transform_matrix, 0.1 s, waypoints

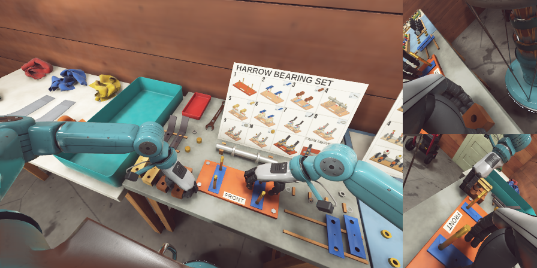R 403 -62 51, 0 1 -100, 2 100 1, 47, tips 15 16 125, 21 78 126, 4 78 126. L 317 179 26, 0 20 -98, 0 98 20, 31, tips 16 -23 124, 21 -69 125, 4 -69 125. Base. Camera 126 28 564, 61 24 -75, 36 -93 0
right matrix: -1.000 0.017 -0.004 0.403 0.017 1.000 0.006 -0.062 0.004 0.006 -1.000 0.051; gripper: 0.047; thumb: 0.015 0.016 0.125; index: 0.021 0.078 0.126; middle: 0.004 0.078 0.126
left matrix: -1.000 -0.002 -0.002 0.317 -0.003 0.979 0.203 0.179 0.002 0.203 -0.979 0.026; gripper: 0.031; thumb: 0.016 -0.023 0.124; index: 0.021 -0.069 0.125; middle: 0.004 -0.069 0.125
base: 0.000 0.000 0.000

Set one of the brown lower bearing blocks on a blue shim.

right matrix: -1.000 0.008 -0.001 0.403 0.008 1.000 -0.002 -0.062 0.001 -0.002 -1.000 0.052
left matrix: -1.000 -0.005 0.001 0.317 -0.005 0.981 0.193 0.179 -0.002 0.193 -0.981 0.026; gripper: 0.016; thumb: 0.018 -0.054 0.113; index: 0.021 -0.047 0.118; middle: 0.004 -0.058 0.121
